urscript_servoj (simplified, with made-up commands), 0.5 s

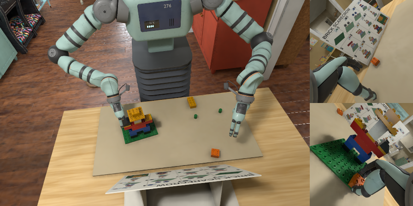R joints 21 63 -56 124 31 -65 83, 367 -232 815, 1 0 -100, 98 19 0, 26, tips 13 18 104, 19 56 105, 3 56 105. L joints 33 51 -33 100 68 -70 34, 517 239 895, 0 0 -100, -90 43 0, 70, tips 13 2 105, 18 -80 105, 3 -80 105. Torso joints 301. Base. Camera 965 -72 1594, -67 0 -75, 9 99 -8
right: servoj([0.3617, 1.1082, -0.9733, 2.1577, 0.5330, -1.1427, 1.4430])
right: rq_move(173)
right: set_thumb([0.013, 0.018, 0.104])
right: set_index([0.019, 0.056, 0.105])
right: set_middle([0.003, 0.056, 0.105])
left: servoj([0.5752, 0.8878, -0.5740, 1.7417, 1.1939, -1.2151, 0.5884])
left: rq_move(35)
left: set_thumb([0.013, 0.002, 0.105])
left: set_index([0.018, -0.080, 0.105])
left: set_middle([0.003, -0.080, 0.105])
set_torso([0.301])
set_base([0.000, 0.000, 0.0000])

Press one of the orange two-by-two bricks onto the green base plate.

right: servoj([0.3564, 1.0901, -0.9814, 2.1249, 0.5132, -1.1193, 1.4322])
right: rq_move(221)
right: set_thumb([0.015, 0.044, 0.096])
right: set_index([0.017, 0.038, 0.099])
right: set_middle([0.003, 0.049, 0.103])
left: servoj([0.5800, 0.8842, -0.5759, 1.7346, 1.1952, -1.2160, 0.5861])
left: set_index([0.018, -0.079, 0.105])
